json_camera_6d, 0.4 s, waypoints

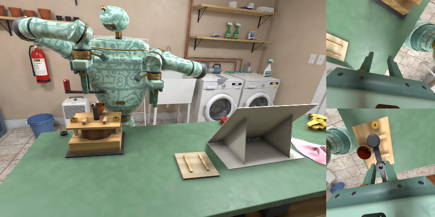R -314 -79 688, -7 92 38, 17 39 -91, 27. L -50 -26 825, -6 92 39, -40 -38 84, 40. Base. Camera 493, 6 -92 -39
{"right": {"position": [-0.314, -0.079, 0.688], "rotation": [0.983, -0.005, 0.185, 0.172, 0.389, -0.905], "gripper": 0.027}, "left": {"position": [-0.050, -0.026, 0.825], "rotation": [-0.916, 0.106, -0.387, -0.398, -0.375, 0.837], "gripper": 0.040}, "base": [0.000, 0.000, 0.000]}

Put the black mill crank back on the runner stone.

{"right": {"position": [-0.294, -0.081, 0.715], "rotation": [0.983, -0.007, 0.184, 0.173, 0.392, -0.904], "gripper": 0.000}, "left": {"position": [-0.050, -0.026, 0.825], "rotation": [-0.915, 0.107, -0.388, -0.399, -0.374, 0.837], "gripper": 0.040}, "base": [0.000, 0.000, 0.000]}
